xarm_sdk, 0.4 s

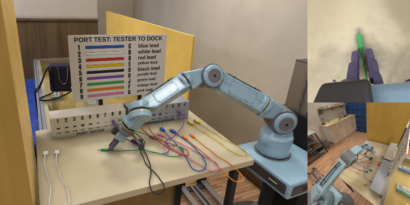R 808 -146 23, 53 -22 -82, -38 -93 1, 14. Base. Camera 1055 758 599, -39 -84 -38, -91 41 5
arm.set_servo_cartesian([808.1, -146.3, 23.4, 179.6, -34.7, -21.9])
arm.set_gripper_position(165)
base.move(0.0, 0.0, 0.0)

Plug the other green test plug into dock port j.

arm.set_servo_cartesian([813.2, -148.2, 13.8, 179.6, -34.9, -22.0])
base.move(0.0, 0.1, 0.0)
